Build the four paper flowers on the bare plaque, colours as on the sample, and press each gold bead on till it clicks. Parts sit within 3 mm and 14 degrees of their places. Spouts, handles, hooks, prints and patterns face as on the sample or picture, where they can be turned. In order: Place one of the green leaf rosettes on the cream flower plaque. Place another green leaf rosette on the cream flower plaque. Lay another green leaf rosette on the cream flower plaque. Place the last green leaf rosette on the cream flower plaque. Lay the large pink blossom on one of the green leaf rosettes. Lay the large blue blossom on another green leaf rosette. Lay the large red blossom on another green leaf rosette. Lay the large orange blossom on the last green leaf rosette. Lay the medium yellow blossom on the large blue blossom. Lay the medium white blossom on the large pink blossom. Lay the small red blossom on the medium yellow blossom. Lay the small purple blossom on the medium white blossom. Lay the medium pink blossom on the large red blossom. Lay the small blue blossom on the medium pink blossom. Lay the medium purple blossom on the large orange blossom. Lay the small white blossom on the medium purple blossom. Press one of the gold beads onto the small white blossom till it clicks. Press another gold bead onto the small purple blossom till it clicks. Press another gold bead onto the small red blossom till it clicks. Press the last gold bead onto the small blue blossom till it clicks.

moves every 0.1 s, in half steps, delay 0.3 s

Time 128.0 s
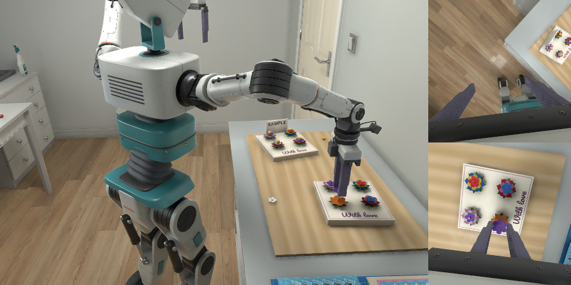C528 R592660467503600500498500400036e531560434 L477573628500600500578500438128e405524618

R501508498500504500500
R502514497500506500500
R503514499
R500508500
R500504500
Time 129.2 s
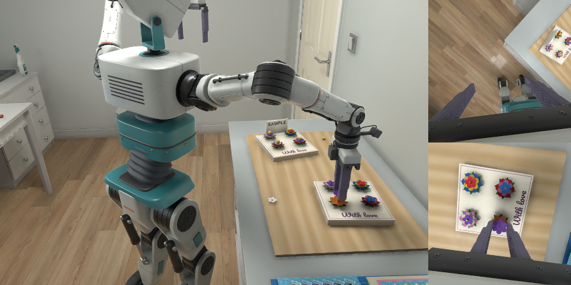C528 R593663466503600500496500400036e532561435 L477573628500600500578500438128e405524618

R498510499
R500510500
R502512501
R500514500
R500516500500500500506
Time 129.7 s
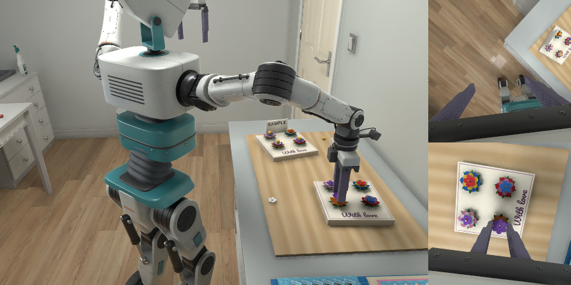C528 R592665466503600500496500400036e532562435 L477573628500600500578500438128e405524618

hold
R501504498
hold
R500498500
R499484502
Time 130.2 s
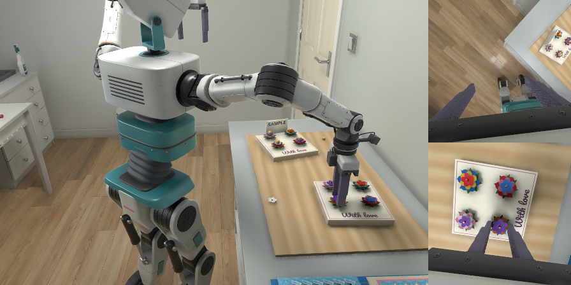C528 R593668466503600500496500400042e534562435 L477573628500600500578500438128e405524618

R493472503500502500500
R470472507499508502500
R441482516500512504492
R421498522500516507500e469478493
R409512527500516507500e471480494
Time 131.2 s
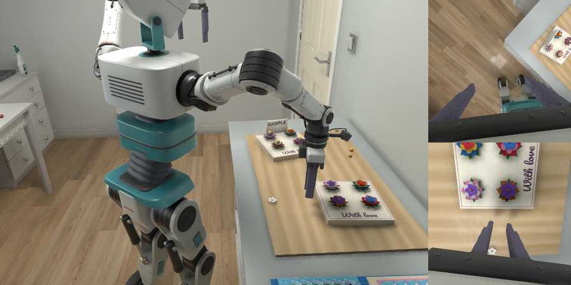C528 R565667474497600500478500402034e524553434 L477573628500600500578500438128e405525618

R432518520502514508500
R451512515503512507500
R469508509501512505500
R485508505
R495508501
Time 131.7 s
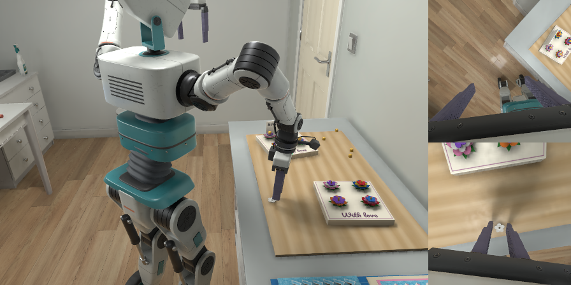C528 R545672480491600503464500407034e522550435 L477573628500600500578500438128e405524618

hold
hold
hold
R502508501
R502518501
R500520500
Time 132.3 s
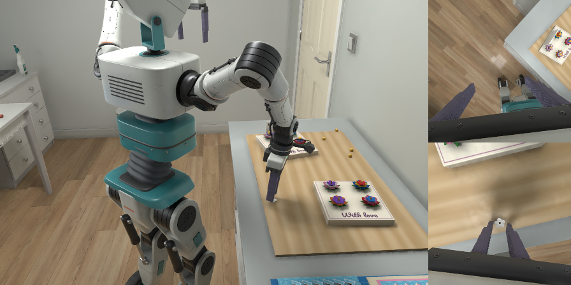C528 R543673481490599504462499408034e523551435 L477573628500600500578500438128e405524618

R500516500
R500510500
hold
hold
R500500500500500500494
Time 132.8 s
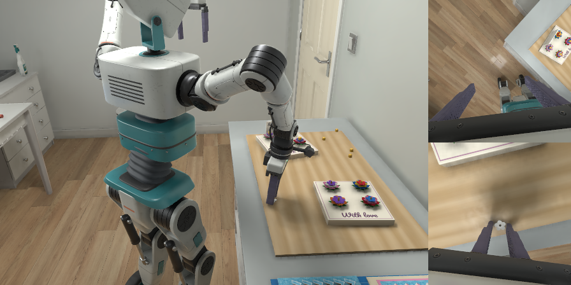C528 R543677481490599504462499408034e526553435 L477573628500600500578500438128e405524618

hold
hold
hold
hold
hold
hold
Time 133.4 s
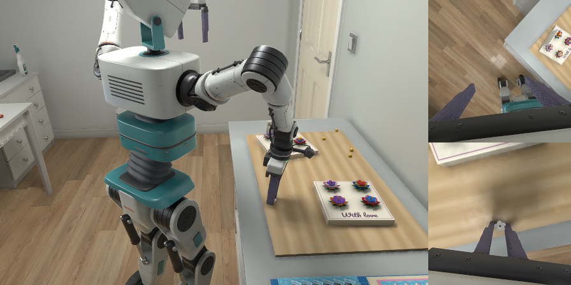C528 R543678481490599504461499408028e527553435 L477573628500600500578500438128e405524618

hold
hold
hold
hold
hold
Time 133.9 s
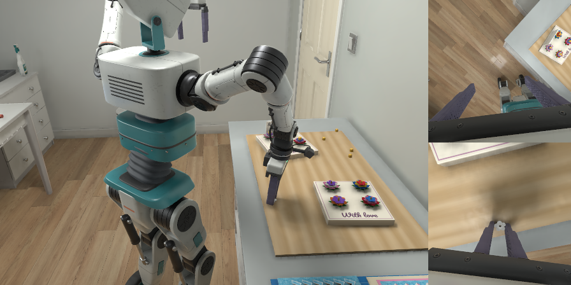C528 R543678481490599504462499408028e527553435 L477573628500600500578500438128e405524618

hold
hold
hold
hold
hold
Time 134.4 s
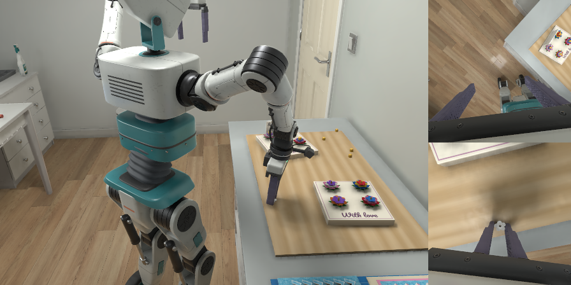C528 R543678481490599504462499408028e527553435 L477573628500600500578500438128e405524618

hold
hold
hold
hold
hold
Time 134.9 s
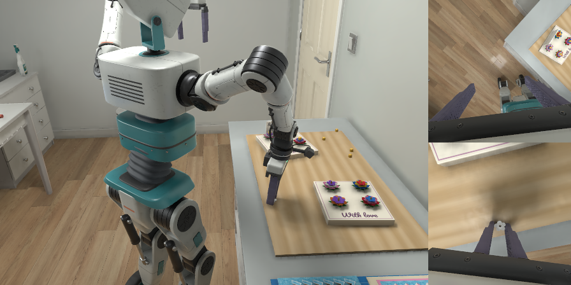C528 R543678481490599504462499408028e526553435 L477573628500600500578500438128e405524618

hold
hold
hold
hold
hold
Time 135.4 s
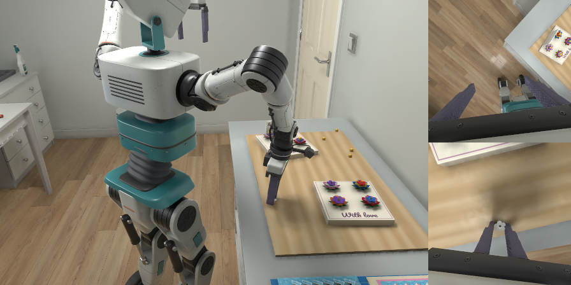C528 R543678481490599504462499408028e526553435 L477573628500600500578500438128e405524618

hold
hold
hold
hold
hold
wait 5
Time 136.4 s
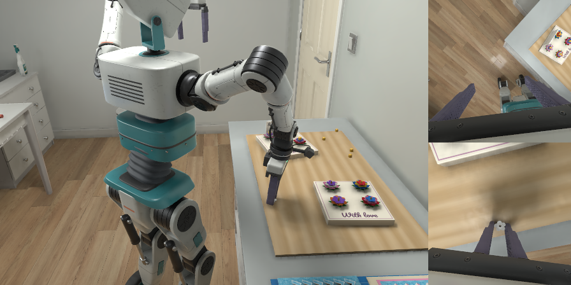C528 R543678481490599504462499408028e526553435 L477573628500600500578500438128e405524618

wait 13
R501498498
R505486499
R514474497
R535474488501494498500
R560478482501488498500
R579480478500484500500e505520491
R587480475500484500500
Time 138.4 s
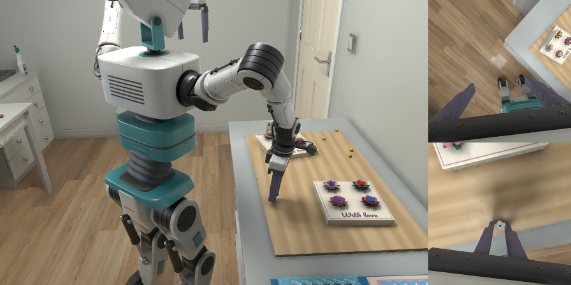C528 R547673479491599504463500407028e524551435 L477573628500600500578500438128e405524618

R590480475500484500500
R591480473500484500500
R591480473500484500500
R588478474498484499500
R579480478498484499500
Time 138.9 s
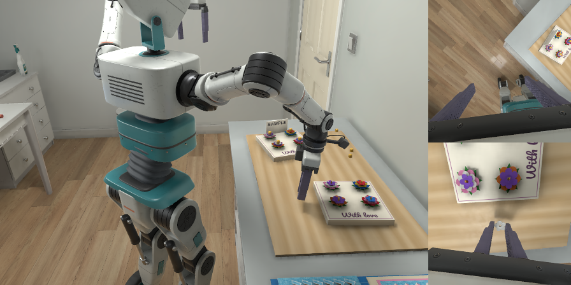C528 R570668473490599503478500403028e528557434 L477573628500600500578500438128e405524618

R566486479498484499500
R548490487501486498500
R530494493501490498500
R515500495
R504504498498498499500
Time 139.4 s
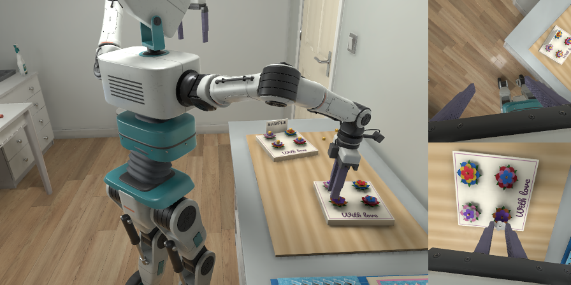C528 R590663467489599501493500400028e536564437 L477573628500600500578500438128e405524618

hold
R500502500
hold
R500500500
hold
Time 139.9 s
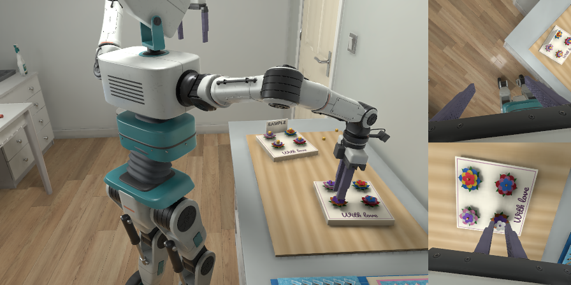C528 R592663466490599500495500400028e537565437 L477573628500600500578500438128e405524618

R500504500
R500508500
R500510500
R500510500
R500512500e501508498
R498512499e503508499
R500508500e501506498
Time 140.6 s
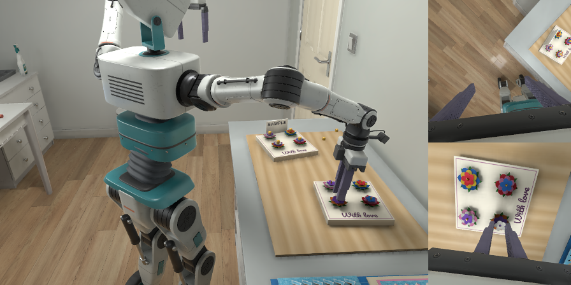C528 R592665466490599501495500400028e538565437 L477573628500600500578500438128e405524618

R500506500500500500506
R500504500
hold
hold
R500498500
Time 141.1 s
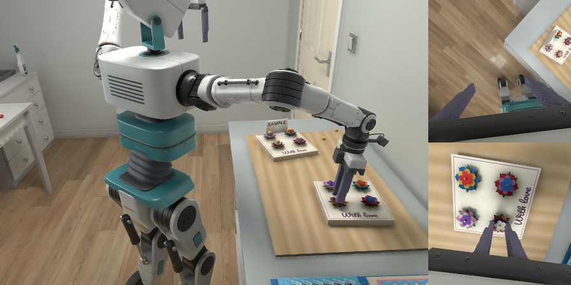C528 R592667466489599501495500400028e538567437 L477573628500600500578500438128e405524618

R501484503
R504472509
R515476533499496497500
R531488561500494496487
R539496582500494496500
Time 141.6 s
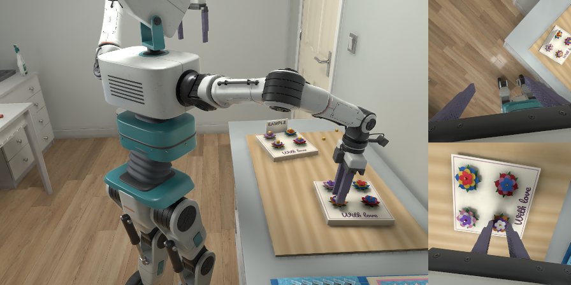C528 R592665467490599501495500400034e538566437 L477573628500600500578500438128e405524618

R546500591500494496500
R548506594500494496500
R548510594500494496500
R548512594500492493500
R547512596500492493500
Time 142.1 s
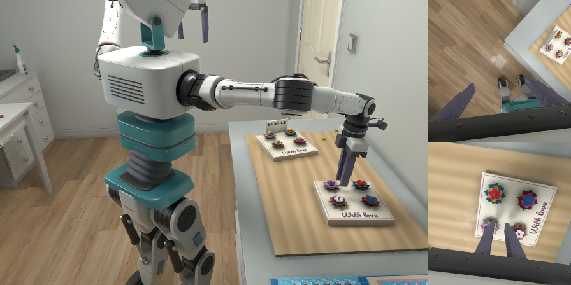C528 R602662486493600500500500400021e550577445 L477573628500600500578500438128e405524618

R546514593501494494500
R546514593501494494500
R546514593500492493500
R548514594500492493500e529536595
R548514594501494494500
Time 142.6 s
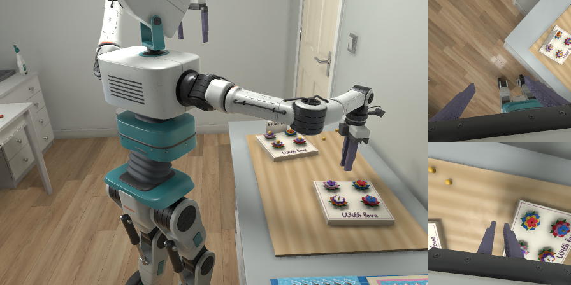C528 R615666513498600500507500400021e563598464 L477573628500600500578500438128e405524618

R548512592501494494500
R542514581500492493500
R536512568501492491500
R527506549502494492500
R517504529501496494500
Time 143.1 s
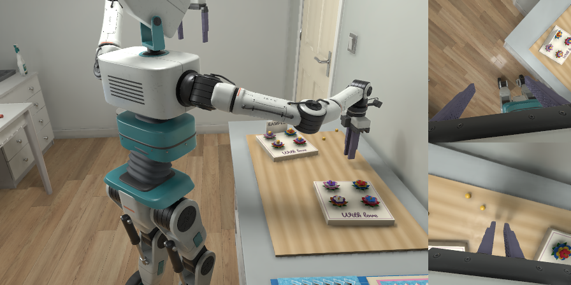C528 R627670539502600500513500401021e569604493 L477573628500600500578500438128e405524618

R511506513
R504506505
R503504499
R501502498
hold
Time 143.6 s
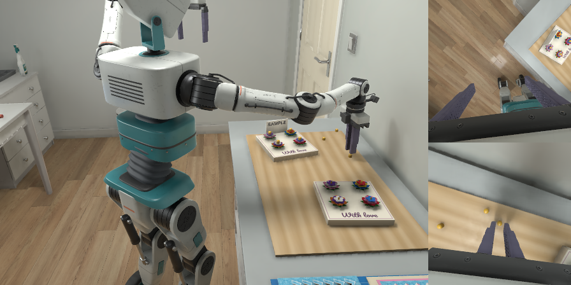C528 R632672548506600501517500402021e569604502 L477573628500600500578500438128e405524618

hold
R500508500
R501516498
R500520500
R500520500
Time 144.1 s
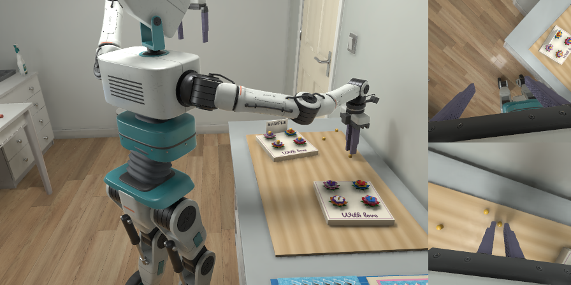C528 R633673548506600501517500402021e569605502 L477573628500600500578500438128e405524618

R500514500
R500506500
hold
hold
R500502500500500500479
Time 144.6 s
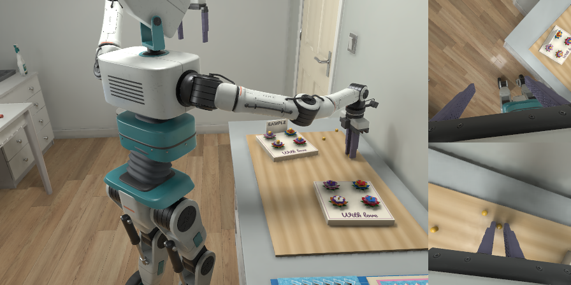C528 R633677548506600501517500402021e568606503 L477573628500600500578500438128e405524618

hold
hold
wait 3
R498492496
R495478492
R488474474
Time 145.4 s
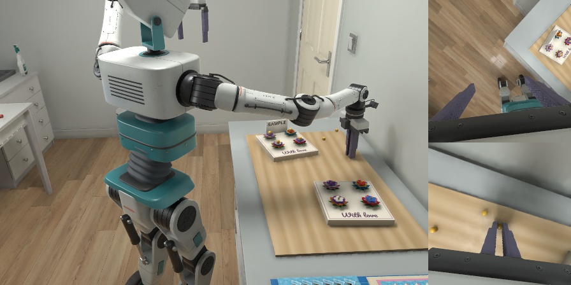C528 R633677548506600501517500402013e568606503 L477573628500600500578500438128e405524618

R477478449
R464480427
R457480413
R454480409
R452482408
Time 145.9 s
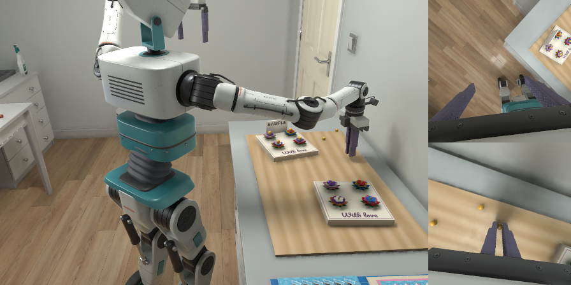C528 R629672540507600501517500402013e568605486 L477573628500600500578500438128e405525618

R454482407
R454480407
R454480407
R455480405
R456480406
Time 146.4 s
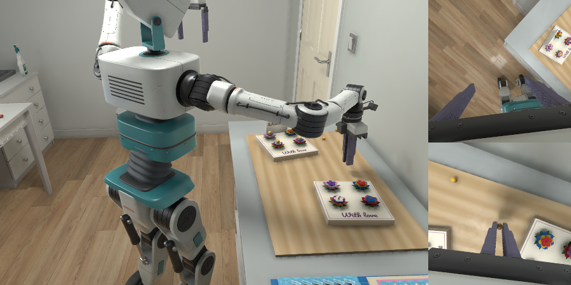C528 R616666515507600501517500402013e559592456 L477573628500600500578500438128e405525618

R455482408
R455488408
R454494407e437446462
R457500413
R462502423
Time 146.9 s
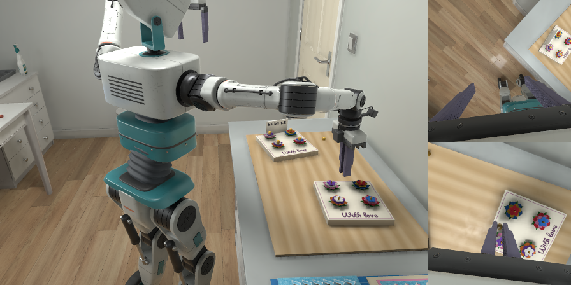C528 R604661489507600501517500402013e543568441 L477573628500600500578500438128e405524618

R471502440
R482502461
R490504478
R496506491
hold
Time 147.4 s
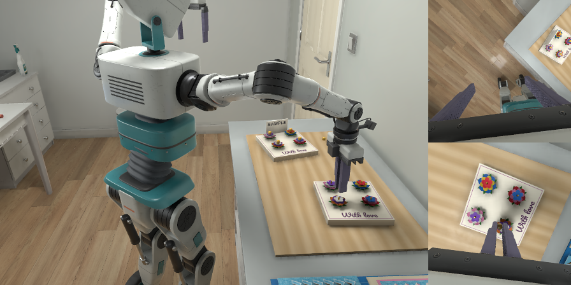C528 R593661468506600501517500402013e530560434 L477573628500600500578500438128e405524618

hold
hold
R502506501
R503514499
R503514499
R502510501
